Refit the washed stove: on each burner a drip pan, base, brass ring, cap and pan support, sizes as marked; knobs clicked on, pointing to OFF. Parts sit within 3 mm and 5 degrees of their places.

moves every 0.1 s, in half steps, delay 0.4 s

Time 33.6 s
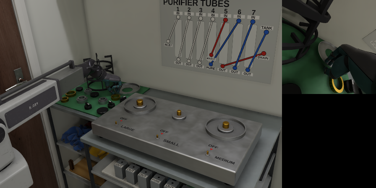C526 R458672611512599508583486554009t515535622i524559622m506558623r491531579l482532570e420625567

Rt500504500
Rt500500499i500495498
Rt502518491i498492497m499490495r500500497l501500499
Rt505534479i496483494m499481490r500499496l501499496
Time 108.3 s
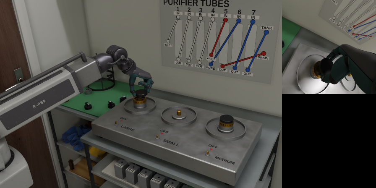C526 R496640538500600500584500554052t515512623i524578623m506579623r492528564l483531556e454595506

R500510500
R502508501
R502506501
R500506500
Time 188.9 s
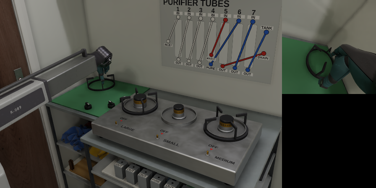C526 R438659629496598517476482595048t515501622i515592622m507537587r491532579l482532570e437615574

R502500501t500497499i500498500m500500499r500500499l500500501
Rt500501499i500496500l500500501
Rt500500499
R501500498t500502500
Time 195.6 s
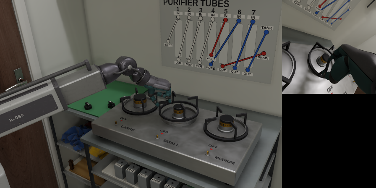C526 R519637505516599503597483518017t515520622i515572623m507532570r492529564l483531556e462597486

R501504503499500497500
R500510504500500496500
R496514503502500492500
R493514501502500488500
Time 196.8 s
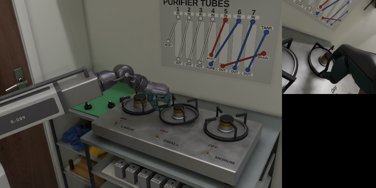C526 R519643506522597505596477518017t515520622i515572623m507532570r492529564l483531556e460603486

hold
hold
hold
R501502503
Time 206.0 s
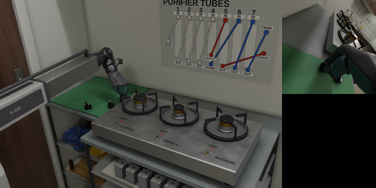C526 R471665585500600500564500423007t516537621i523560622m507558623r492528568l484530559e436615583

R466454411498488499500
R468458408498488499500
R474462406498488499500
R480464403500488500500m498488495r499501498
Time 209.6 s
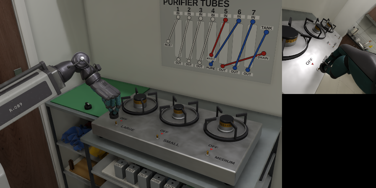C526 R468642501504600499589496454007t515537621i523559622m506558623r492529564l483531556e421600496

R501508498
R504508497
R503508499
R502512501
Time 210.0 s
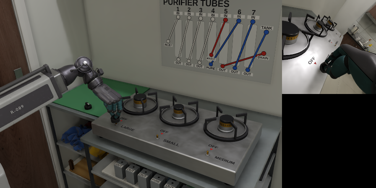C526 R469647502503600499588496453007t515536621i523559622m505557622r492529564l483531556e422602497

R501518503
R502524501
R504524502t503520492i499492498m501490496
hold
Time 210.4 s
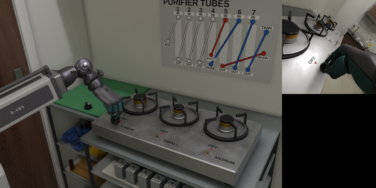C526 R469647501503600499588496453007t515536621i523559622m505557622r492529564l483531556e422603496

hold
R503506499500500500500
R501488498
R499476497
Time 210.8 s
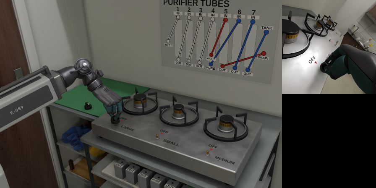C526 R469648501504600499588496453006t515536621i523559622m506556622r492529564l483531556e422603497

R497470496
R499480497
R502492501
hold
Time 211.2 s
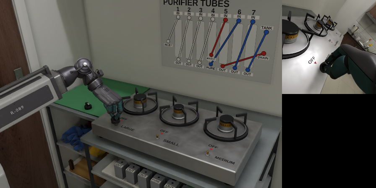C526 R469646501504600499588496453007t515536621i523559622m507557623r492529564l483531556e422601496

R502500501
hold
hold
hold
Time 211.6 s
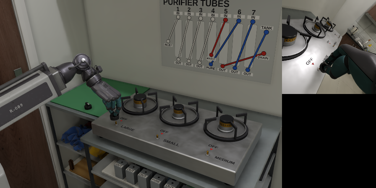C526 R469642500504600499588496453007t515536621i523559622m507557623r492529564l483531556e421599496

R503510504500502500500
R503518506
R503520506500502500500
R503516504
R504514502500502500500
R505512503
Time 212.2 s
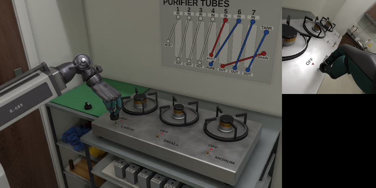C526 R469644501504600499588496452007t515536621i523559622m507557623r492529564l483531556e422600496

R501508503
hold
R498502499
R499502497i499493498m498488494
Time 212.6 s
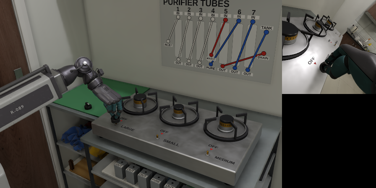C526 R469647501504600499587496451007t515536621i523559622m507557623r492529564l483531556e422603497

R502502496
R505502498
hold
R506502501
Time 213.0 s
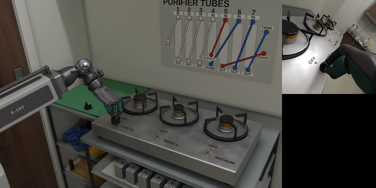C526 R469648501504600499587496451007t515536621i523559622m507557623r492529564l483531556e422603497

R504502502
R501504503
hold
R500506500
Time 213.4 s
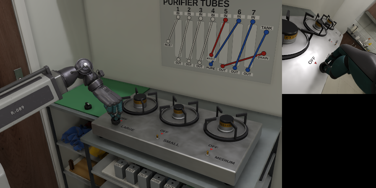C526 R469648501504600499587496451007t515536621i523559622m505557623r492529564l483531556e422603497

R501510498
R503514499
R502510501
hold
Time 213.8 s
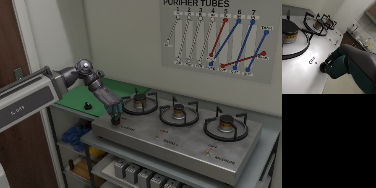C526 R469648501504600499587496451007t515536621i523559622m505557622r492529564l483531556e422604497

R501506498
hold
hold
R502506501499494502500t500520492
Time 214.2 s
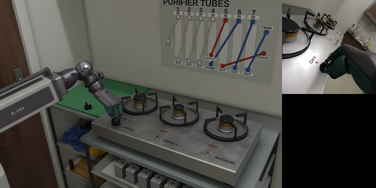C526 R469650501504600499587496451006t516536621i523559622m505556622r492529564l483531556e422605497

R502506501499488502500
R502510501
R500514500
R500518500
R502520501
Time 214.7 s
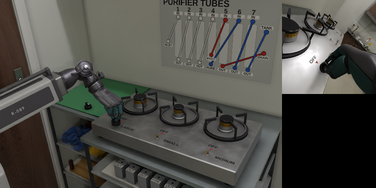C526 R469650501503600499589496454006t516536621i523559622m505556622r492529564l483531556e422605496

R503522499t502520492m501491496
R503526499
R503526499
R504528500
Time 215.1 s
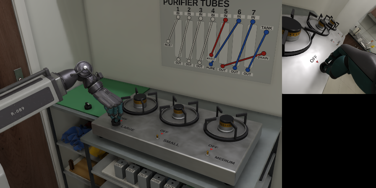C526 R469650502504600499590496456006t516536621i523559622m505556622r492529564l483531556e422605496

hold
hold
R504518502
R502508501
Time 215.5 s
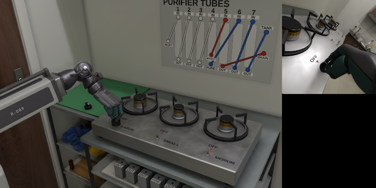C526 R469650501504600499590497456006t516537621i523560622m506557622r492529564l483531556e422606496

R503502499
R502496501
hold
hold
R502500501t501516494i499494499m499492497
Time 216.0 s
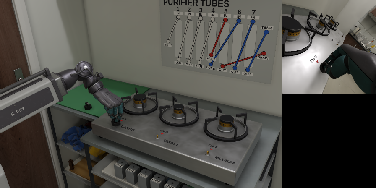C526 R469650502503600499590497456007t516536621i523559622m506557622r492529564l483531556e422605496

R501500503t500505498i500498499m500497499r500500499
Rt500499500i500501500m500501500r500500499l500500499
R501498503r499500500l499500500
R501482503t500499500i500501500m500501499r499500500l500500501
R502462505r500500501l500500501
R499442515500494500500t500497500i500503501m500503500r501500500l501500500
R494432531499486502500t500493500i500506500m500508500r500501506l500501504
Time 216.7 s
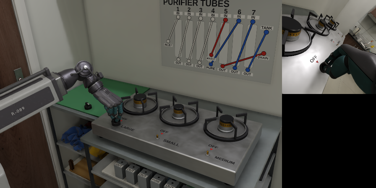C526 R469650502503600499590496456010t516535622i523561623m506558623r492529564l483531556e422605496

R491444554501476503500t499493500i500507500m500509500r500501507l500501506
R488466573501468503500i500504500r499501505l500501510
R487486582500462500500r499502508
R486502584502462501500l500501505
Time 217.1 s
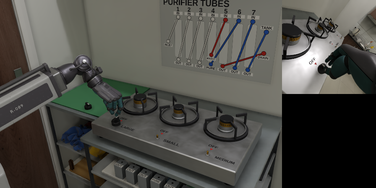C526 R468638505503600499592497460016t516532622i523564623m506562623r492529566l483531557e421596498

R485512585502462501500t500499500r500501503
R485518585502462501500r500501502l500501502
R486524584501462503500r500500501l500500502
R485526583501462503500r500500501
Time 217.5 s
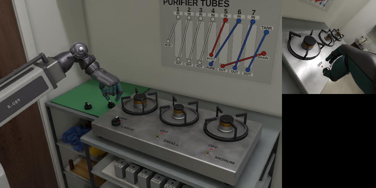C526 R466634519503600499598497482026t515527622i523568623m506568623r491530575l482532566e419591506

R485528583502462501500l500500502
R485532585502462501500
R486534585502462501500l500500502
R485538585502462501500
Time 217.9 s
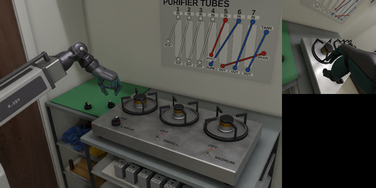C526 R462637537501600499600499510026t515527622i523568623m506568623r491531578l482532568e418594515

R486542584502462501500
R486550581501462503500
R489558571501468503500
R492562557502474501500
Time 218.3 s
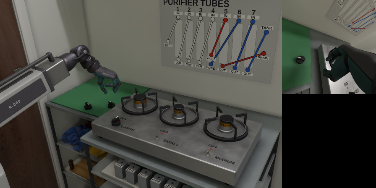C526 R458645558501600500592499540026t515527622i523568623m506568623r491531578l482532570e418600524

R495552534502484501500
R498538512
R501520503
hold
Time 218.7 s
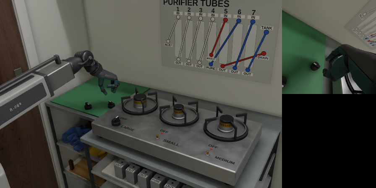C526 R455656573500600499579500561026t515527622i523568623m506568623r491531578l482532570e420609534

R501502498
hold
hold
hold
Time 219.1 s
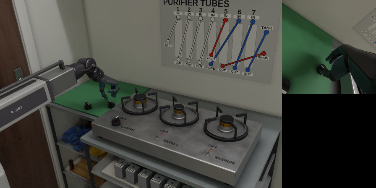C526 R455661575500600500578500563026t515527622i523568623m506568623r491531578l482532570e421613535

R502516496500498500500t500503500i500495500m500497500
R503532495t500504500i500494499m500496500
R503536495500498500500t500504500i500493499m500496500
R501528498t500504500i500495499m500496500
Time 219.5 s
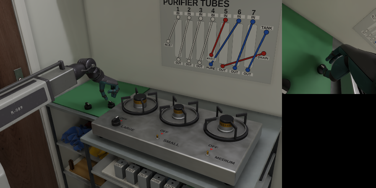C526 R455661575500600500578500563026t515527622i523568623m506568623r491531578l482532570e421613534

R500516500t500504500i500498500m500496500
Ri500499500m500496500
Rt500504500i500499500m500496500
R503500499t500504500i500498499m500496500
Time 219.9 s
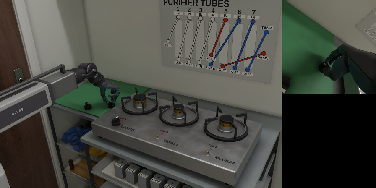C526 R455668574500600500577500564015t515532622i523561622m506563623r491531578l482532570e421618533

Rm500496500
Rt499500500i500502501m500500499
Rt500508497i499499500m500497498r500500498l501500499
Rt501516494i499494499m499493497r500499496l501499497
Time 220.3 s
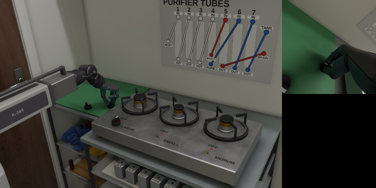C526 R455668574500600500577500564010t516535622i524560622m506559623r491531578l482532570e421619533

Rt502520491i499490497m499490495l502499496
Rt502518492m499490495r500499496l502499496
Rt502518492i498490497m500489495r500499496l502500496
Rr500499496l501499496
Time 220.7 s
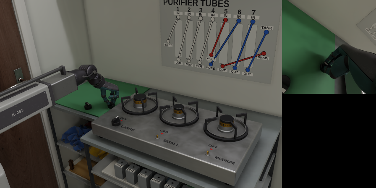C526 R455669574500600500577500564008t516537621i523561622m506559622r491531577l482532569e421619533

R502498501r500499496l501499496
R502482501r500499496l500499496
R503462499r500499496
R506436494500502500500r500499496
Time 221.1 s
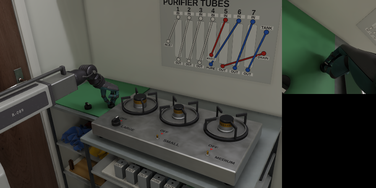C526 R455669574500600500577500564007t516537621i523560622m507558622r492530573l484531563e421619533

R509414487500504500500r500499496l500501499
R518406476500506500500
R528408465500510500500r500500496l501501499
R537416452500514500500
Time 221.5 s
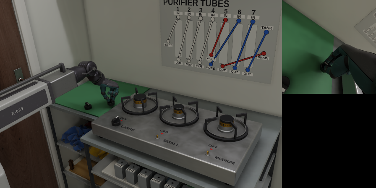C526 R456660573500600500577500564007t516537621i523560622m507558622r492529569l483530559e421612533

R546426441500516500500
R554440429500518500500
R560452423500520500500
R562466420498522499500
